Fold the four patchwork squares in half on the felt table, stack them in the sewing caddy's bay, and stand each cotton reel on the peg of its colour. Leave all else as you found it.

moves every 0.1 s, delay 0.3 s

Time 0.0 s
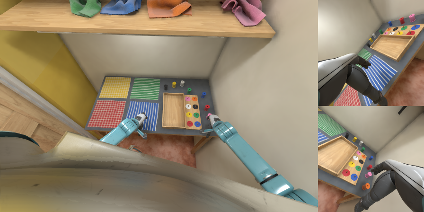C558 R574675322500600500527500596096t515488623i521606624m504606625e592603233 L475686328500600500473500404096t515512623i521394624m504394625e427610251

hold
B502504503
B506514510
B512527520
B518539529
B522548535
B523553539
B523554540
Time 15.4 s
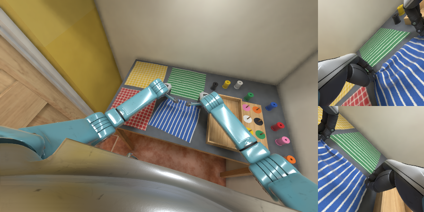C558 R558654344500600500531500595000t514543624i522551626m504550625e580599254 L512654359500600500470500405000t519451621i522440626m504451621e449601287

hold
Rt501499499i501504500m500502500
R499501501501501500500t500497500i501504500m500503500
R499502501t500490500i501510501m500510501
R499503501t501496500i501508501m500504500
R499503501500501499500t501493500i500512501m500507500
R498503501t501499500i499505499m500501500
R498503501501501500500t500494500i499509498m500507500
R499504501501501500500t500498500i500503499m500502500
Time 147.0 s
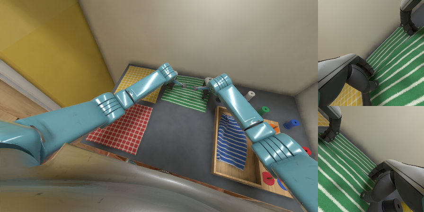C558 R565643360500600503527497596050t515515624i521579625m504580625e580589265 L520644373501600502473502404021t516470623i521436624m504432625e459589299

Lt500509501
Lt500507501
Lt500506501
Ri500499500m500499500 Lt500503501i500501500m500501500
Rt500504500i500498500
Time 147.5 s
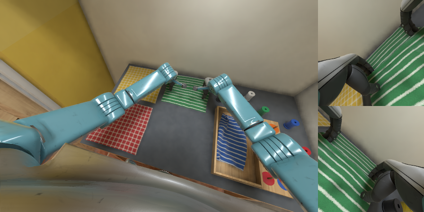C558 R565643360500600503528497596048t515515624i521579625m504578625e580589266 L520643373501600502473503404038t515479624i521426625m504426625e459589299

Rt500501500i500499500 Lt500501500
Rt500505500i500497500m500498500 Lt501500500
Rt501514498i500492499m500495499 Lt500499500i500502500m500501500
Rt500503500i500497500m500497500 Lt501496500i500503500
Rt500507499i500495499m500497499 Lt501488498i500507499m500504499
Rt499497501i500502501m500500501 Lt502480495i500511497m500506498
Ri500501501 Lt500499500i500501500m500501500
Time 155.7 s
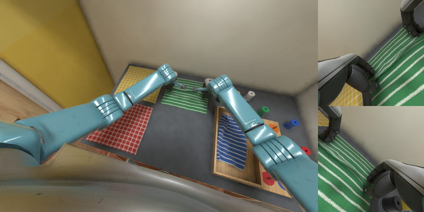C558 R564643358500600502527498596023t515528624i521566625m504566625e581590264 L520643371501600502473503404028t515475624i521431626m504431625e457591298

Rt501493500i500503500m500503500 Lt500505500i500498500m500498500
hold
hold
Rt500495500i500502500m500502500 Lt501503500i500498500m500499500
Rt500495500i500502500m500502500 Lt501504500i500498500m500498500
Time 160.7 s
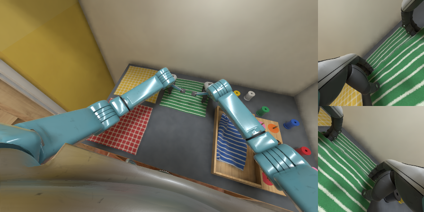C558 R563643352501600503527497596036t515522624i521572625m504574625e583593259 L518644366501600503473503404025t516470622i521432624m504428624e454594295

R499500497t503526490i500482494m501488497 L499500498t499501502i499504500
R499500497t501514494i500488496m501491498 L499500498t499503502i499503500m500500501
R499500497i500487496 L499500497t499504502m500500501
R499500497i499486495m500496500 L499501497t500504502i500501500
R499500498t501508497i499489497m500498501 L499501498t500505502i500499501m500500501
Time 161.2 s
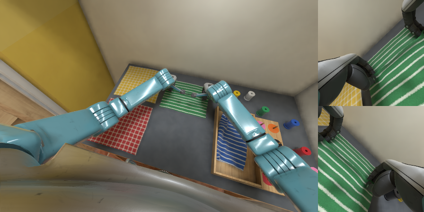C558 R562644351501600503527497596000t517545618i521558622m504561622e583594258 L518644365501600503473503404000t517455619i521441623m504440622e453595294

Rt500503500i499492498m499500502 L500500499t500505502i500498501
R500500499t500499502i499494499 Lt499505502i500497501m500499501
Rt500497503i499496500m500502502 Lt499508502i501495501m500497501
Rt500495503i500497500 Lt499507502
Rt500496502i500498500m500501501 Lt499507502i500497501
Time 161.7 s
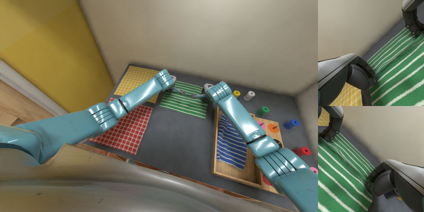C558 R562644350501600503527497596000t516546619i521558624m505556622e583594257 L517644364501600503473503404006t516461622i521442624m504440624e452595294

Lt500506502i500499501
Rt500497501i500500501 Lt500506501
Ri500501501
Rt500497501m500500501
hold
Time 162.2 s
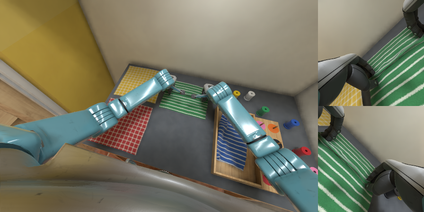C558 R562644349501600503527497596001t516540623i521555624m504558624e583595257 L518643364501600503473503404017t515469625i521437625m504437625e452595294

Li500501500
Ri500501500 Lt501500500
Rt500498501 Lt501490497i500507498m500502499
Rt499497501i500502500m500501500 Lt502478493i499514495m500507498
Ri500501500m500499500 Lt504467486i499521491m501511496
R500501500t500502499i500498499 Lt504472486i499518492m501510496
Rt501510496i500492497m500496498 Li499517492m500507497
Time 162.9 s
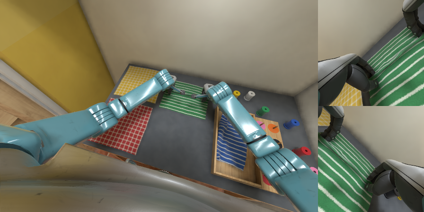C558 R562643349501600503527497596004t516538624i521557625m504558625e583595257 L518644364501600503473503404012t515466623i521441625m504438624e452595294

Rt502518493i499487495m500494497 Lt503477488i497518492
Rt502518493i499488496m500493497 Lm500506498
Rt503527487i499482492m501492496 Lt503478489m501507498
Rt504529484i499480490m501493496 Lt503477488i494518491m501508497
Rt504530484i500479490m501492496 Li494519491
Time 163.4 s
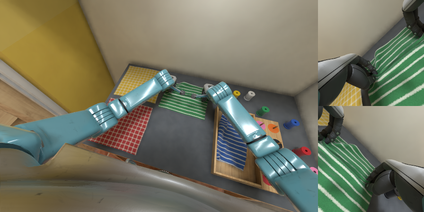C558 R562644349501600503527497596000t516542622i521555624m504554623e583595257 L518644364501600503473503404000t516454620i526447623m504445622e452595294

Lt504477487m500509496
Li497521490
Rt504530483i499478489m500491496 Lt505476487
hold
Rt504531483 L499500500i497521489
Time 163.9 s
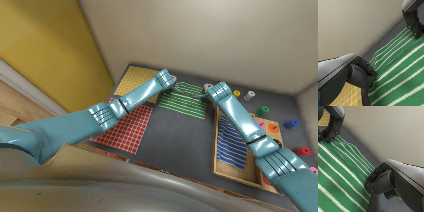C558 R562644349501600503527497596000t516543623i520555625m505553623e583595257 L518644364501600503473503404000t515453620i523446624m504445623e452595294

R500496500500501500500 L499497500500501501500i498522489m501509496
R500492500500502500500 L499492500500502500500
R500484500i498477489 L499484499500502500500t505475486
R500477499501501500500 L499477498500501500500
R501472498502501500500 L499473498502501500500
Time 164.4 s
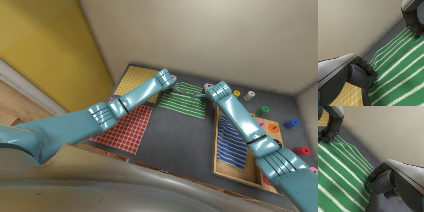C558 R562643349501600503528497596000t516543623i521555625m505552624e583595257 L518643364501600503472503404000t514453621i522446624m504445623e452595294

R501472498503500499500e509496500 L499472498503500499500
R500472498503500498500m499491496e509495501 L498472497503499499500
R499472498503499499500 L498472497503499499500
R500472497503499499500t503532483 L498472497504499499500
R501472498503499499500 L499472496504499499500e495496505
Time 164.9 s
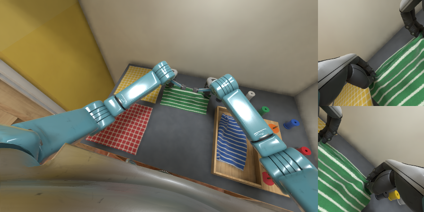C558 R562630349502600506529494595000t517543623i522554625m505552624e586593257 L517630363502600506470506405000t514453621i521445625m504445624e450595295

R500472498503499499500i497477488m502492495 L499472496503499499500e493492510
R500473498503499499500 L499473497503499499500e492489513
R500479499503499499500 L499479498e494491510
R500486499 L499486499502499500500
R501494500
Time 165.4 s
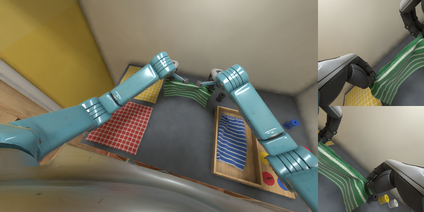C558 R561615348503599512528488595000t517543623i522554625m504550624e589591258 L517615361504599512472513405000t514454621i521445625m504445624e447593297

R501498500 L499498500500500500500
hold
hold
hold
hold
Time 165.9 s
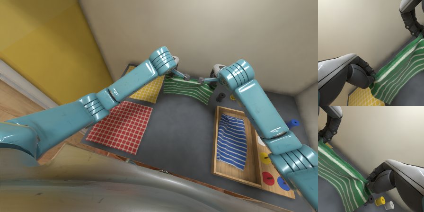C558 R561610348504599514527485595000t516543623i521554625m506551624e590590259 L517610360504599514473515405000t514454621i521445625m504445624e446591300

hold
hold
hold
hold
hold
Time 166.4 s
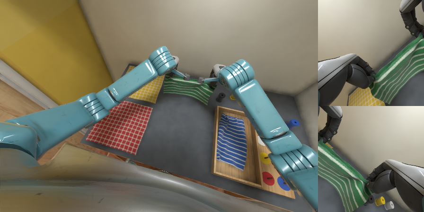C558 R561610348504599514527485595000t516543623i521554625m506551624e590590259 L517610360504599514473515405000t514454621i521445625m504445624e446591300

hold
R501501500502500499500 L500501500502500500500
R500502500504500499500 L500502500504500499500
R500503498507500498500 L499503499506500498500
R499505497509500497500 L498505497509500497500
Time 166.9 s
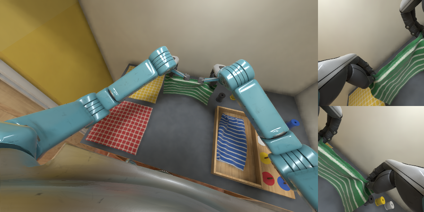C558 R561610348504599514527485595000t516543623i521554625m506551624e590590259 L517610360504599515473515405000t514454621i521445625m504445624e446591300

R498507495512500496500 L497507495512500497500
R498509493513500496500 L496509493513500496500
R497510491512500496500 L495510492512500496500
R495511489510500497500 L495511490510500497500m500510496
R494511484507500498500 L493511484508500498500
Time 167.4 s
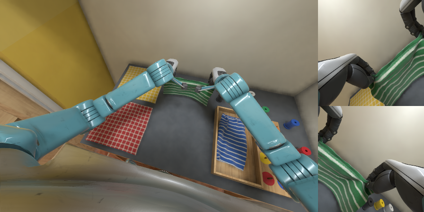C558 R561612347508596527526472592000t516543623i521554625m506550623e591593253 L516612360508596527474528408000t514454621i521446625m504446624e442594296

R492512478505500498500 L491512478506500499500
R490513473504500499500e502509477 L489513474504500499500t506473485i499523489
R490514472503500499500 L489514472e482508481
R492516473 L491515473501500500500e485506482
R493517475 L492517475m502510495e488506483
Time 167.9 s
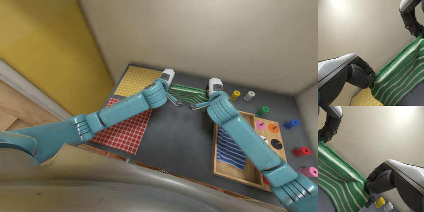C558 R557617339512590543525456586000t516543623i521554625m506550623e591600242 L513617352512589543475545414000t513455621i521446624m503446624e434600286

R494519476498500500500 L493519477499500500500t506472484i499523488
R494520477 L493520478498500501500
R494520478497500501500 L493520479497500501500
R494519478497500501500 L493519478497500501500
R494518478497500501500 L493518478497500501500
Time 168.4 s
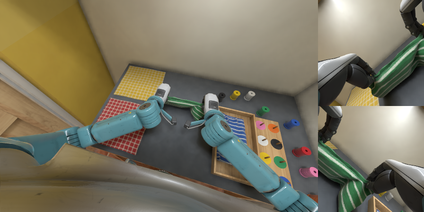C558 R553625326512589543524455586000t516543623i521554625m506550623e591603231 L509625339513589544476545414000t514455622i521446625m504446624e427604277

R494518477497500501500 L493518477497500501500
R494517477496500501500 L493517478496500501500
R494516478495500501500 L493516478496500502500e493500490
R495514482496500501500 L494514481496500502500
R496511485497500500500e502499493 L495511485496500501500
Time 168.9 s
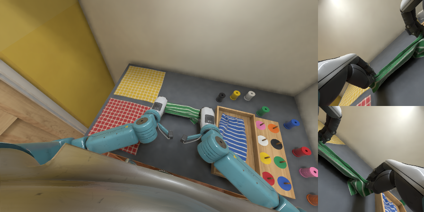C558 R550634314511591539525460588000t516543623i521554625m506550623e590605222 L506634327511591539475541412000t514455622i521446625m504446624e423606269

R498508489497500500500e502499496 L497508490
R499505494 L498505494
R500503497 L499503497499500501500
hold
hold
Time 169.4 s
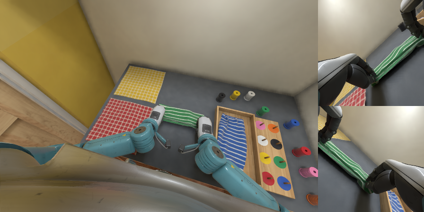C558 R548640307510594534526465590000t516543623i521554625m506551623e590606217 L503640319510594534474535410000t514455622i521446625m504446624e420606264

hold
R501496502499500500500 L500497503
R502491505 L501491505499500500500
R503483510498500501500 L502483509498500501500
R504477512496500501500 L503476512496500501500
R504472512495500501500 L503472513495500501500
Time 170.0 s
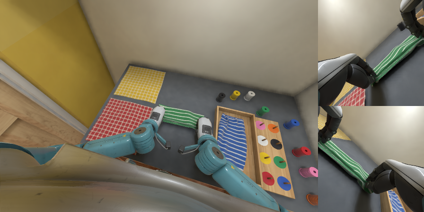C558 R548640306509594533526466590000t516543623i521554625m506551623e590606217 L503640319509594533474534410000t514455622i521446625m504446624e420606264

R503470511495500501500 L503470511495500502500
R503468509494500502500e501496525 L502469509494500502500e513496521
R502468507493500502500e501495527 L501468507493500502500e515495523
R502468505492500502500 L501467506492500502500
R502468504492500502500 L501467504492500503500
